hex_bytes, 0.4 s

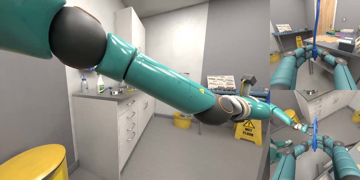R 493 -188 122, -42 71 56, 81 0 59, 6, tips 0 -14 144, 12 9 146, -12 11 146. L 394 86 266, 96 6 28, 27 8 -96, 7, tips 0 12 144, 12 -12 146, -12 -13 146. Base. Camera 244, 0 14 99, 100 0 0

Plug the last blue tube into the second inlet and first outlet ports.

800800800800800800FFF800800800800800800800800800800800800800800800FFF8008008008008008008008008001CE651866
